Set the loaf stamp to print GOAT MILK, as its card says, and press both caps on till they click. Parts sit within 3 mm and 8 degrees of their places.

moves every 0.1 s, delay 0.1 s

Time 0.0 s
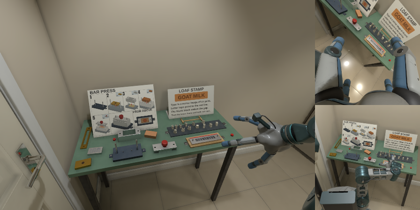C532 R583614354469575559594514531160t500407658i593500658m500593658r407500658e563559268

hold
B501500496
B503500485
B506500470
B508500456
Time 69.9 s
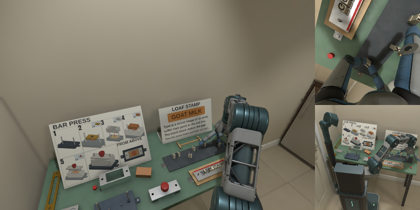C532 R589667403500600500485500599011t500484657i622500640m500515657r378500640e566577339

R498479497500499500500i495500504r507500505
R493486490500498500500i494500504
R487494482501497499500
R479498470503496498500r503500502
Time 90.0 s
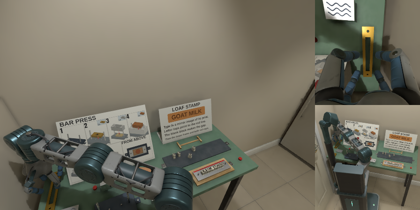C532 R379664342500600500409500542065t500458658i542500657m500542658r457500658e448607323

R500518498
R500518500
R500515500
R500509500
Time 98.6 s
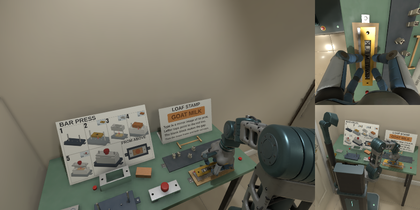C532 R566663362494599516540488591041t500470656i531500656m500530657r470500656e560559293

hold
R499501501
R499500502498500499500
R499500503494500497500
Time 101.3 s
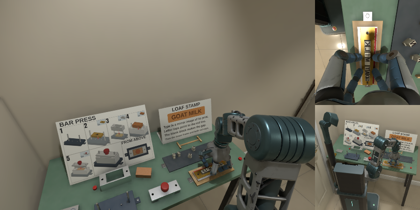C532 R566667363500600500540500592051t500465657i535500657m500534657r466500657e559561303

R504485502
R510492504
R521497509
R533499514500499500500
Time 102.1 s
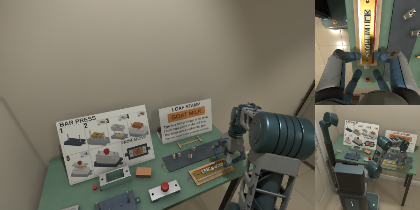C532 R586661372500600500539500592055t500463657i537500657m500537657r463500657e566564310

R548501520
R538502516501499499500
R523505511e513513510
R512507506
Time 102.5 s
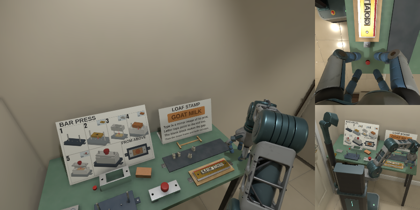C532 R606662380499600500538500592055t500463657i537500657m500537657r463500657e575571321

R505505502
hold
hold
hold
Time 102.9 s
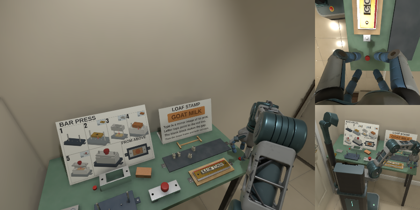C532 R610664382500600500538500593055t500463657i537500657m500537657r463500657e577574322

hold
R500502500t500505500i495500500m500494500r505500500
R500504500t500512500i489500500m500488500r512500500
R500508500i489500500m500488500
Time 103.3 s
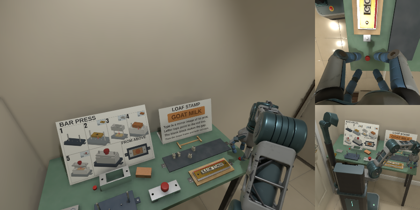C532 R610664382500600500538500593050t500466657i535500657m500535658r465500657e577574322

R500512500t500502499i496500499m500496499r504500499
R500515500t500511495i482500492m500482492r518500492
R500515500t500503499i496500498m500495498r505500498
R500511500t500513495i482500492m500481491r518500492
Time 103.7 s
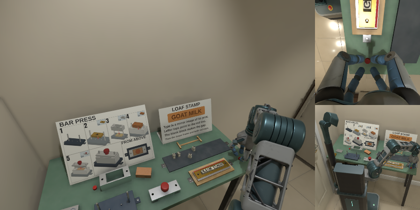C532 R610670382500600500538500593023t500477655i521500654m500520654r480500654e578575323

R500506500t500518491i475500485m500474484r525500485
Rt500496503i506500504m500507504r494500504
Rt500497502i502500502m500501502r499500502
Rt500489506i513500507m500513507r487500507
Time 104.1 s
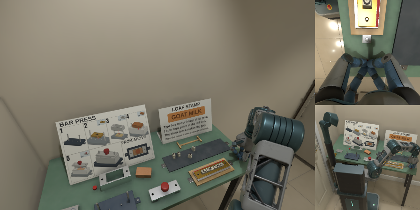C532 R610672382500600500538500593010t500484654i514500652m500513652r487500652e578576324

hold
Ri493500500r507500500
Ri493500500r507500500
Ri493500500r507500500
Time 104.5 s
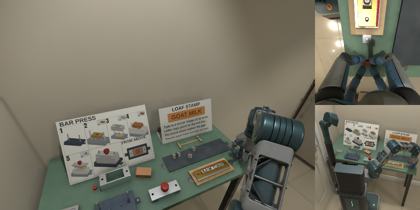C532 R610672382500600500538500593027t500476657i517500656m500522657r484500656e578576324

Ri493500500r507500500
Ri493500500r508500499
Ri493500499
Ri492500498r507500498
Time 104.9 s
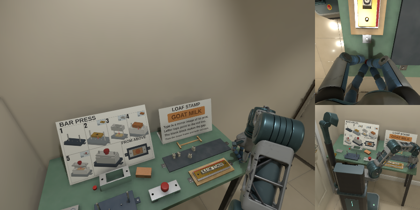C532 R610672382500600501538499593028t500476658i510500656m500523657r491500656e579576324

Ri490500497r510500496
Ri489500495r513500494
Ri486500493r515500491
Ri485500491
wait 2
R500498500
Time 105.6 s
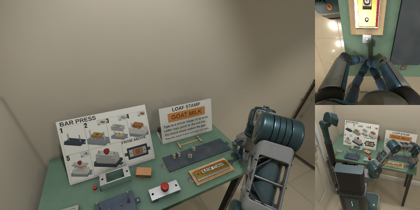C532 R610671382500600501538499593028t500476658i509500657m500523657r491500657e579576324

R500493500
R500481500
R500472500
R499473499
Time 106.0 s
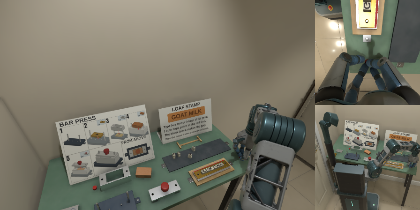C532 R610664382500600501538499593028t500476658i509500657m500523657r491500657e577574322

R497480499
R490489496
R480495492
R468499486499501500500
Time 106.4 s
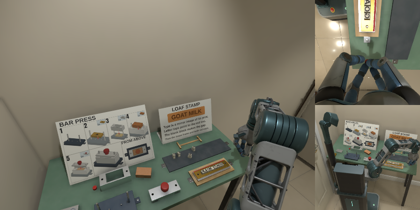C532 R605659380500600501538499593028t500476658i509500657m500523657r491500657e574570319

R459500483
R458500482e483487478
R462500483500501501500e487490480
R474502488e491494487
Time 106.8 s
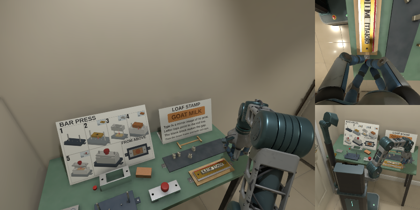C532 R591659373501600500539499592028t500476658i509500657m500523657r491500657e568566312

R484506494e495498495
R493509498e499501501
R498510499e501501503
R500507500e502501503
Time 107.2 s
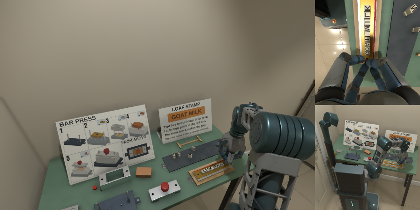C532 R584661371500600500539500592028t500476658i509500657m500523657r491500657e565564309

hold
hold
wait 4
R500501499
R500503499
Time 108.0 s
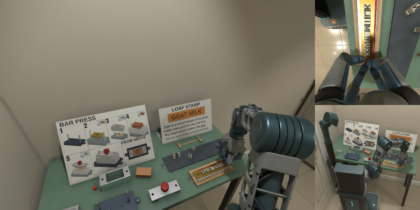C532 R585663371500600500539500592028t500476658i509500657m500523657r491500657e566564310

R500504500
R500505500
R500505500
R500505500
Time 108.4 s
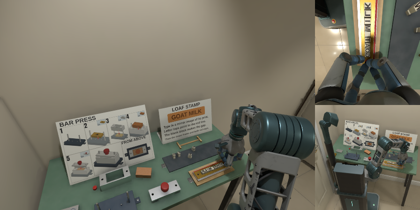C532 R585665371500600500539500592028t500476658i509500657m500523657r491500657e566565310

R500505500
R500505500
R500506500
Ri496500497r505500497
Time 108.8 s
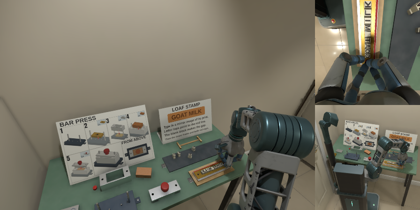C532 R585666371500600500539500592028t500476658i509500657m500523657r491500657e566565311

Ri495500496r507500495
Ri494500495r509500494
Ri491500494r511500493
Ri487500492r514500491
Ri486500492
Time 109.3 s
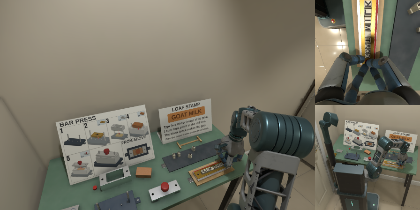C532 R585666371500600500539500592028t500476658i509500656m500523657r491500656e566565311

hold
R499502500
R499500500
R500499500
R500498500
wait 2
Rt500498500i507500500m500503500r493500500
hold
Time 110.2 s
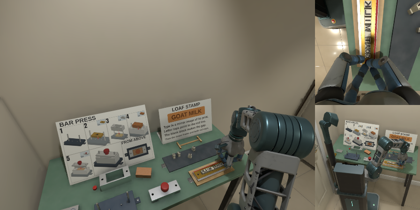C532 R585666371500600500539500592028t500476658i509500656m500523657r491500656e566565311

Rt500498500r493500500
Ri507500500r493500500
Ri508500500r493500499
Ri510500501r493500499
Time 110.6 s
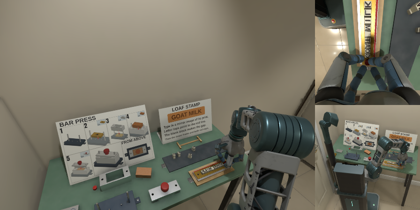C532 R585665371500600500539500592033t500474658i517500656m500526657r483500655e566565311

Ri508500502r491500501
Rr489500502
Rr488500502
Rr488500502
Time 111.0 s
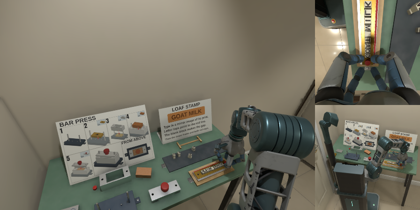C532 R585665371500600500539500592033t500474658i526500657m500526657r471500656e566565311

Rr488500501
Rr488500501
Rr488500501
R499497500r488500500
